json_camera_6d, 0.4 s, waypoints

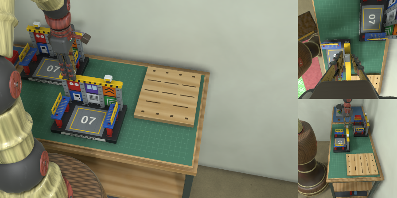R -276 -100 1249, 0 64 77, 20 -75 63, 29. Base. Camera 1094, 1 -65 -76
{"arm": {"position": [-0.276, -0.100, 1.249], "rotation": [-0.980, -0.153, 0.126, 0.199, -0.750, 0.630], "gripper": 0.029}, "base": [0.000, 0.000, 0.000]}

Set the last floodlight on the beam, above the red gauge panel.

{"arm": {"position": [-0.267, -0.132, 1.207], "rotation": [-0.980, -0.153, 0.126, 0.198, -0.751, 0.630], "gripper": 0.029}, "base": [0.000, 0.000, 0.000]}
